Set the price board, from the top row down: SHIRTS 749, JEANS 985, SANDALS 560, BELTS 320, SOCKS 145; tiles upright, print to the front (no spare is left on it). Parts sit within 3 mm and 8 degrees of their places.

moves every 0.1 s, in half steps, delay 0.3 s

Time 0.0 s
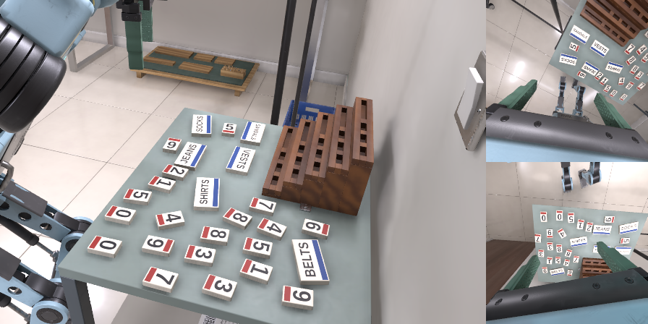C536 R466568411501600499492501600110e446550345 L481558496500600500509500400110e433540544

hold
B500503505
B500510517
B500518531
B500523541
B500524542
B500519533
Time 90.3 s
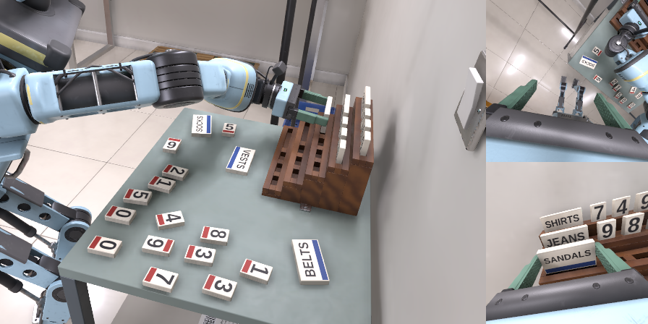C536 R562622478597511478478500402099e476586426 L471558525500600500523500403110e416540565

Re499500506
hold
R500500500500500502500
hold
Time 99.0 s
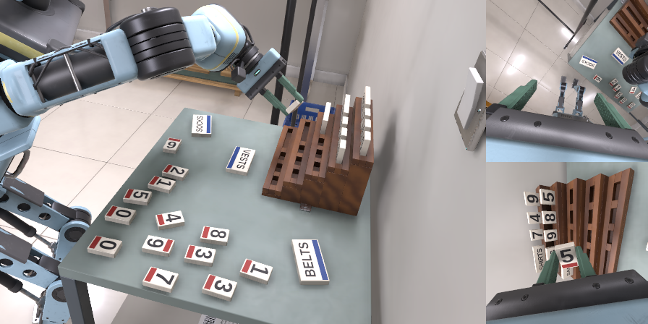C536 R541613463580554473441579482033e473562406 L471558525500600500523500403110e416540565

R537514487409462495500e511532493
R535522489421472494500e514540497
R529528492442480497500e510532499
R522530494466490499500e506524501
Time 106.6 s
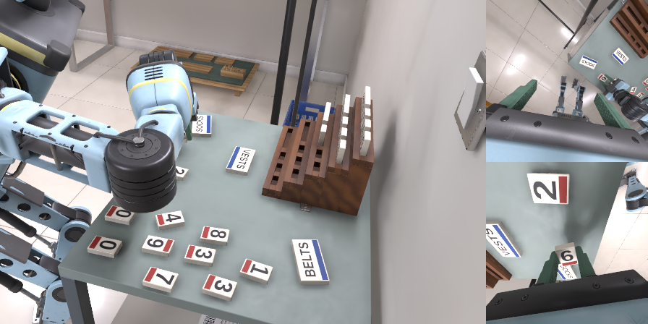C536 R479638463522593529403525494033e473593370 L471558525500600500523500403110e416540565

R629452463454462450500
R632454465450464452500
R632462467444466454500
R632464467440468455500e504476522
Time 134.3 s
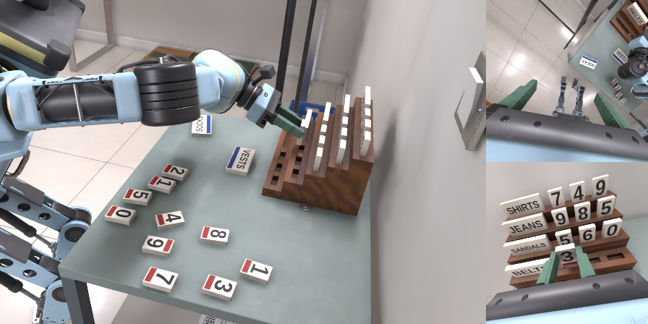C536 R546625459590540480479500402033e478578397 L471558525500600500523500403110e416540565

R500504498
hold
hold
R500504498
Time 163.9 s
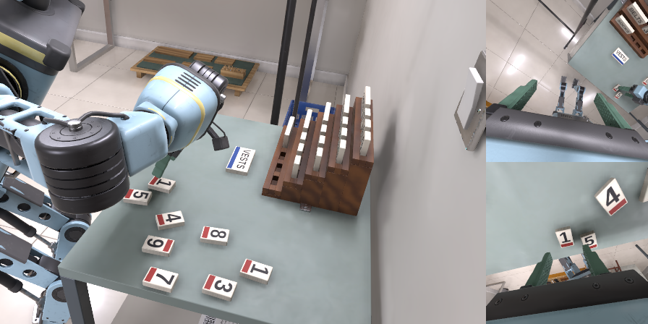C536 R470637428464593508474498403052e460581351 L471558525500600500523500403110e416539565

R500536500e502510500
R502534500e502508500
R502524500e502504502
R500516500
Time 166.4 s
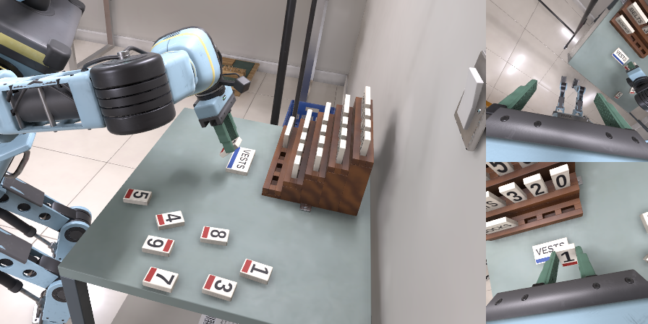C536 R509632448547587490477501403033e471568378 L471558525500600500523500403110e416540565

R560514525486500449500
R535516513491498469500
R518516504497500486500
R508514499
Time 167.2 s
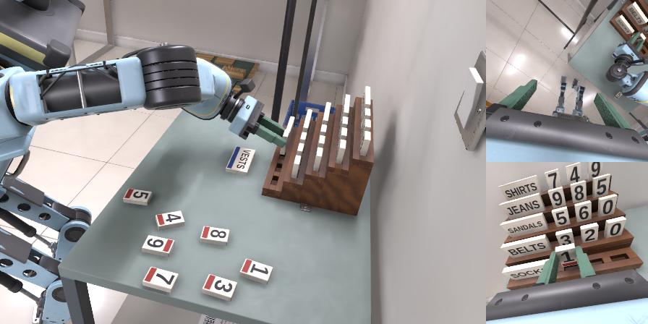C536 R537634461591537480478500402033e478576405 L471558525500600500523500403110e416540565

R498504498
R498508498e499496506
R500512500e500502506
R500514502e502510504
R500518500e502510504
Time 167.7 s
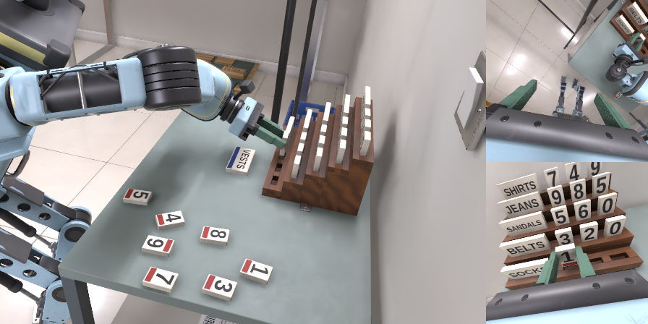C536 R536635461590538480478500402033e478576405 L471558525500600500523500403110e416540565

R500522498
R500516500
R500514500
hold
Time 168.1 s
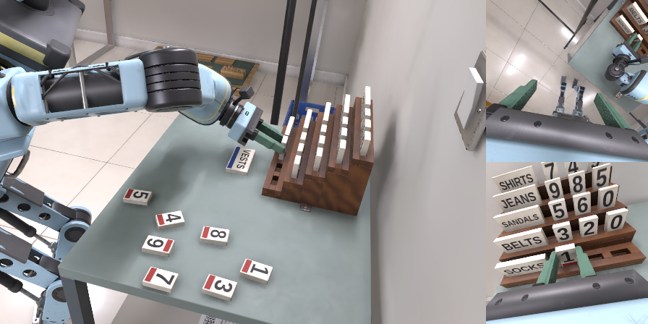C536 R536639461590538480478500402033e478577406 L471558525500600500523500403110e416540565

R500502500
hold
hold
R500502500500500500510
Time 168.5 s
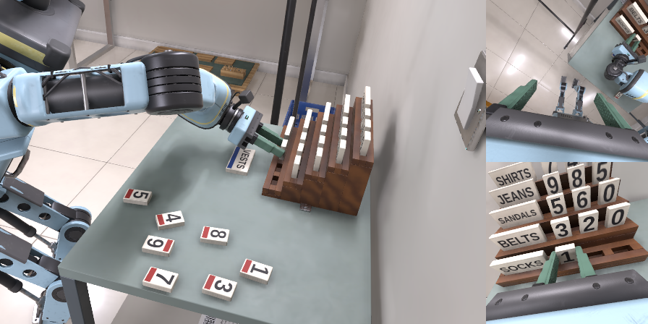C536 R536641461590537480478500402033e478579407 L471558525500600500523500403110e416539565

hold
R500500500
hold
R494496500
R482490503
R464480497497500508500
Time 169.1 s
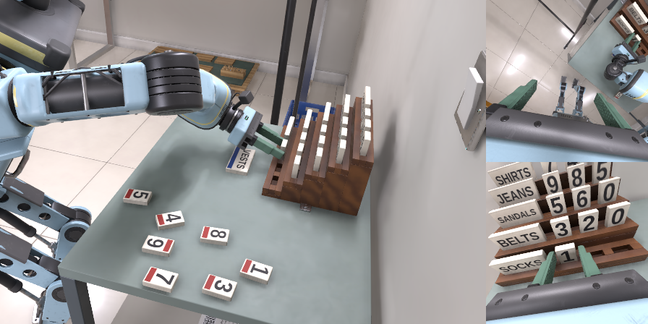C536 R536641461590537480478500402043e479579407 L471558525500600500523500403110e416539565

R442472481492498525500
R428472454488498545500
R416478425486496567500
R408482405484492578500e468452384
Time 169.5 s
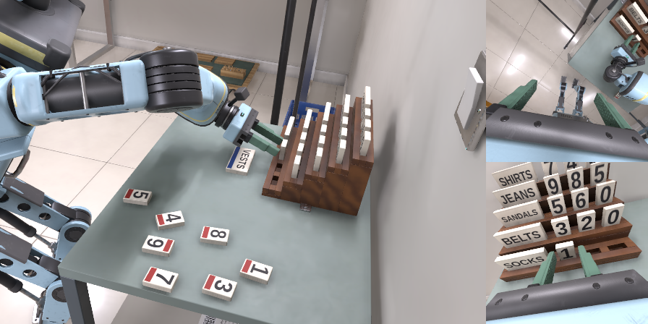C536 R532639461589540479478498402043e478577406 L471558525500600500523500403110e416539565

R407486397488488577500e460466379
R407492391492486575500
R407496389494484575500e457526373
R408500385498482576500e454544381
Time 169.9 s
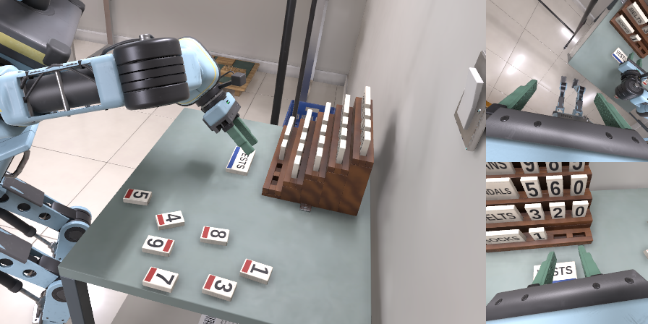C536 R514634446565572476487480403043e473566387 L471558525500600500523500403110e416539565

R412506385502480578500
R423510398506478576500
R437514417512480573500
R457518441511486557500
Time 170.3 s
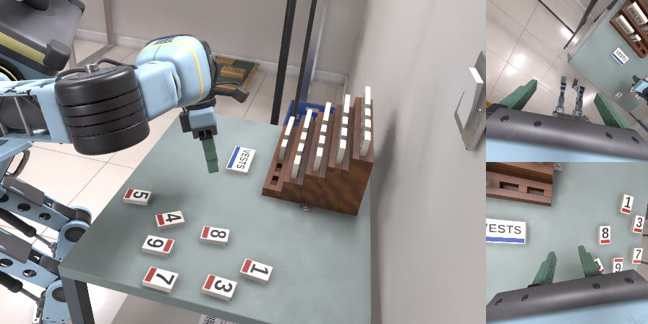C536 R492632418513597478516476404043e460572354 L471558525500600500523500403110e416540565

R477522466507490536500
R489518485503496518500
R496512494
hold
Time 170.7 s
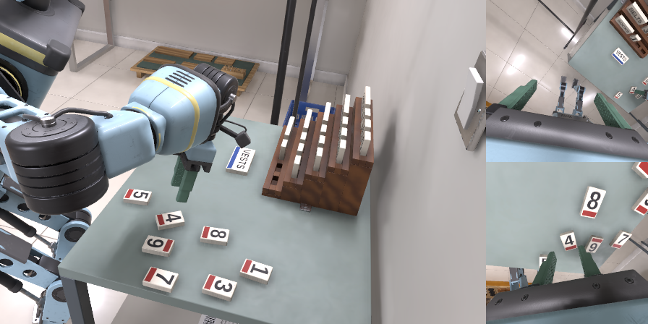C536 R480636402469594484536496407043e455580345 L471558525500600500523500403110e416540565

hold
hold
R500510498500500502500
R498522498e502502502
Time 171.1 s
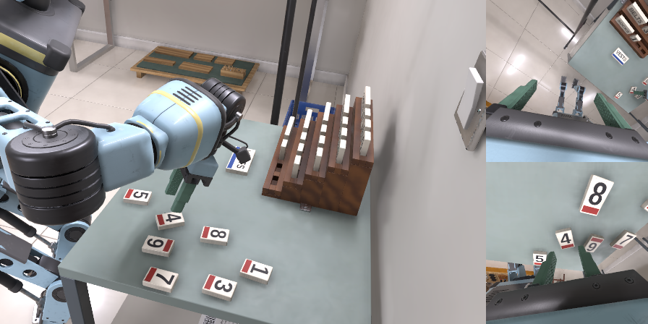C536 R479638401465592485537498407043e455581345 L471558525500600500523500403110e416540565

R498532496e502504502
R500538498
R500540498
R500536500
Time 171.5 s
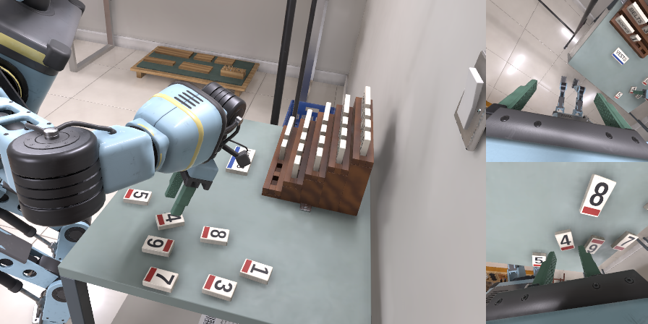C536 R478641401464592485536499407043e455581345 L471558525500600500523500403110e416539565

R500526500
R500514500
R500506500
hold
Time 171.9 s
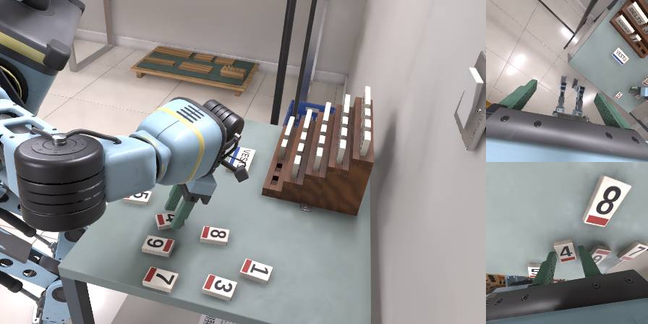C536 R478648401464592485537499407043e456584345 L471558525500600500523500403110e416540565

R500504500502500502500
hold
hold
R500504500500500500460
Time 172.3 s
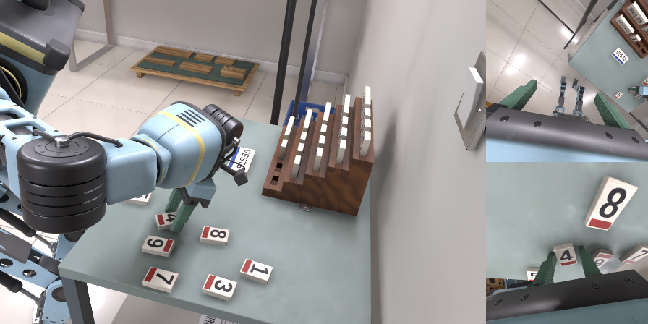C536 R478650401464592485537499407043e456584345 L471558525500600500523500403110e416539565

R500504500500500500460
R498504502502500500463
hold
R498502502
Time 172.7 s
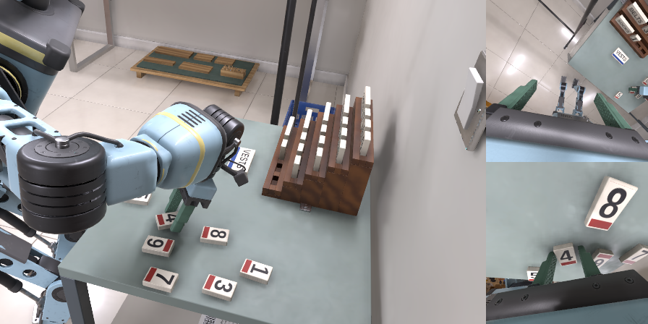C536 R478650400464592484537499407037e456584345 L471558525500600500523500403110e416540565

R500492502
R502476504502502498500
R520458518496506480500
R539450537489510461500e512460523
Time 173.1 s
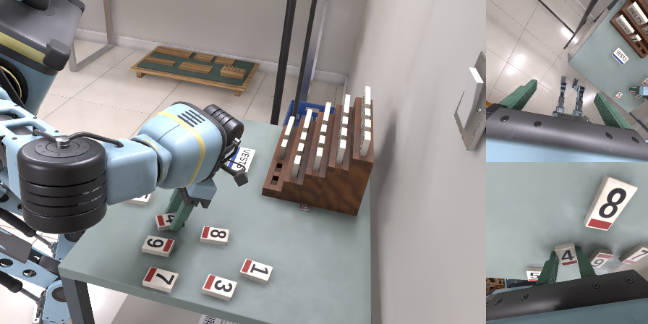C536 R478650400464592485537499407033e456584345 L471558525500600500523500403110e416540565

R563452559487516441500e524450542
R583458575488520427500e531450554
R593464587494522424500e538456569
R598470590500520426500
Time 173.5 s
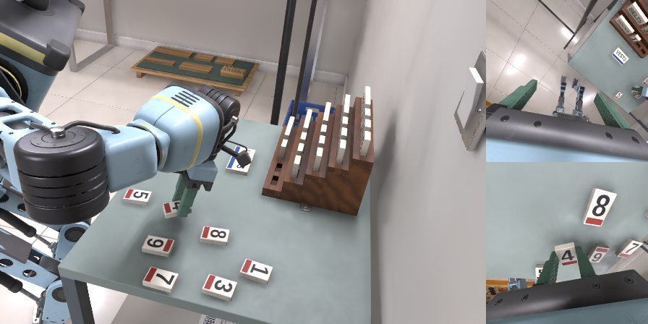C536 R483642405478596483532490406033e457580347 L471558525500600500523500403110e416540565

R602476592502518424500
R604480590506516423500
R601488584510514423500
R595496578513512421500e535516587
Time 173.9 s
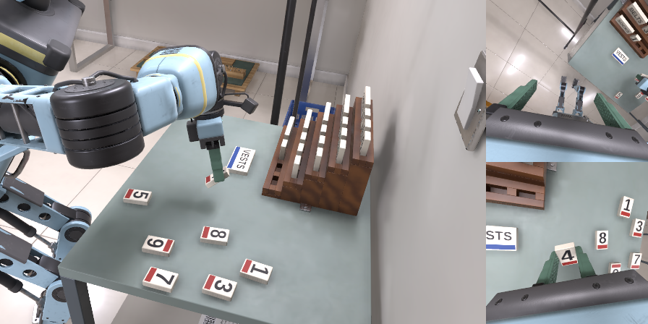C536 R505633425535591477502474403033e467569367 L471558525500600500523500403110e416540565

R577504560514506427500e528526574
R558510543513502439500e523538558
R538516523511502459500e515532535
R523518508506502477500e509526517
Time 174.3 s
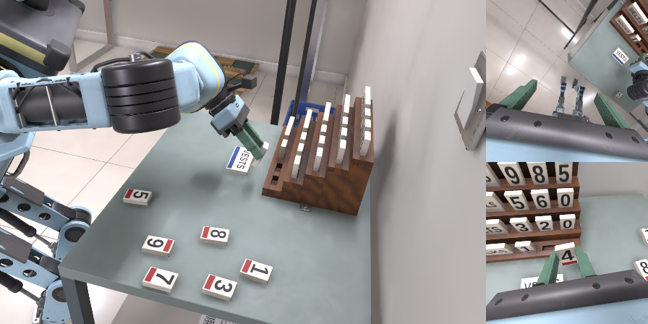C536 R524631442573564477482485403033e474571381 L471558525500600500523500403110e416539565

R510514503501500492500e505514508
R504508500
R500504500
R500502498500500500500
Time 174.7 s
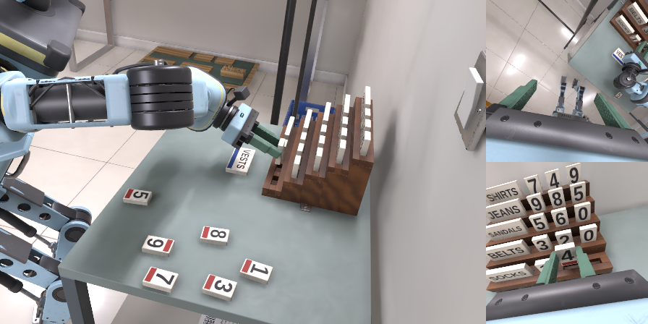C536 R534634448590538480478500402033e477578391 L471558525500600500523500403110e416539565

hold
hold
R498506500
R498510500
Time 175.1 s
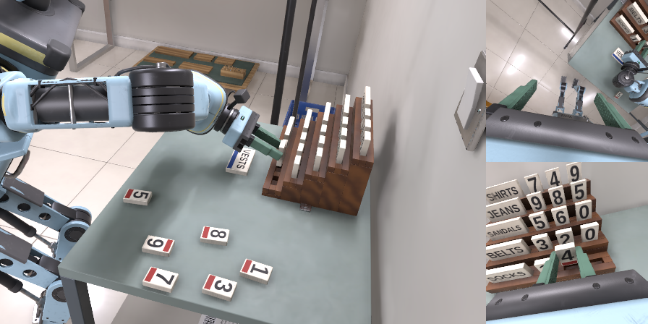C536 R534634449591537480479500402033e477578391 L471558525500600500523500403110e416540565

R498514500
R498516500
R500520500
R500522500
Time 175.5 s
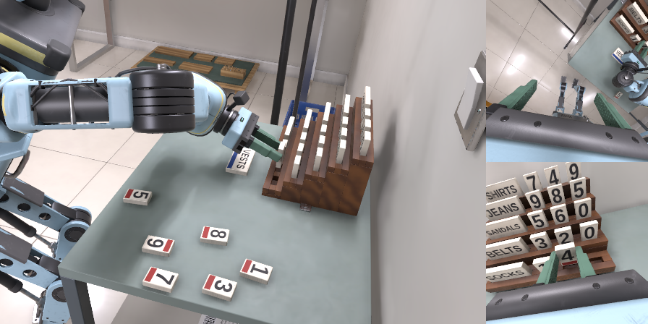C536 R534636448591537480479500402033e478579391 L471558525500600500523500403110e416540565

R500518500
R500512500
hold
hold
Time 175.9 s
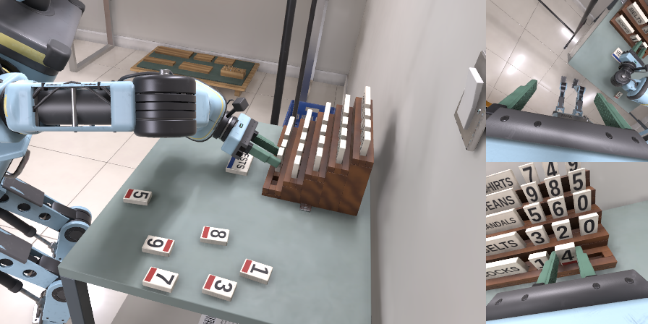C536 R533640448591537480479500402033e478581391 L471558525500600500523500403110e416540565

hold
R500500500500500500510
hold
hold
hold
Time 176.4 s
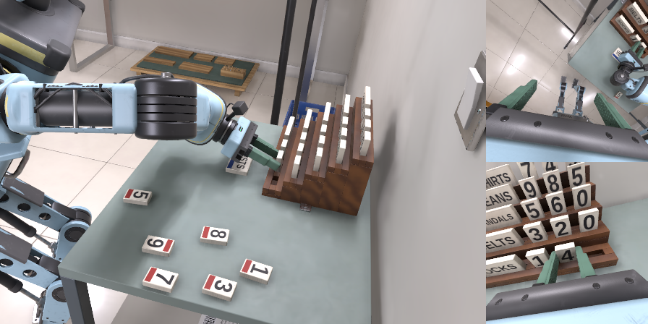C536 R533641448591537480479500402033e478582392 L471558525500600500523500403110e416540565

R494496500
R484490503
R464482501501500508500
R439474495502500520500
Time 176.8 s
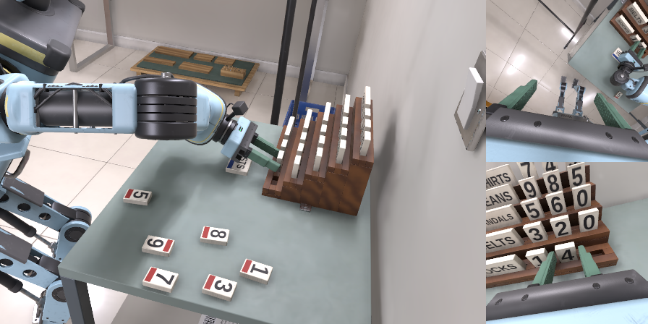C536 R533641448591537480479500402043e478582392 L471558525500600500523500403110e416540565

R418472481505500538500e482458455
R401476464507500560500
R390482453508500572500
R383486445508498574500
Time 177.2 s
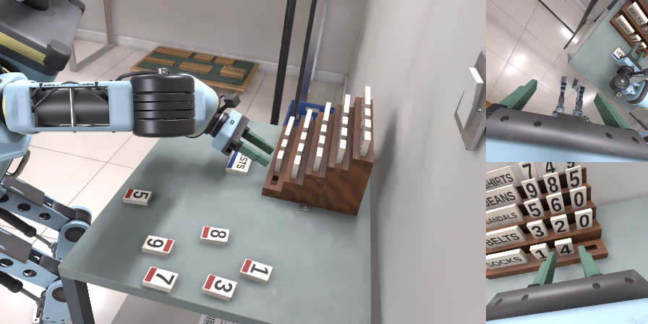C536 R523637448586547481479498402043e476576386 L471558525500600500523500403110e416540565

R379492440510498571500
R372494438510498571500e454502409
R374498436510496573500e451512412
R374502436512494577500e449530414
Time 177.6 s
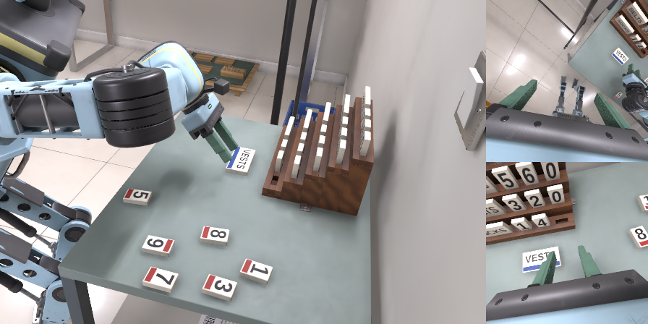C536 R499633437551584485482494402043e468572366 L471558525500600500523500403110e416540565

R387510441515494579500e452540424
R410514451516496575500
R439518465513498559500
R466520481507498536500
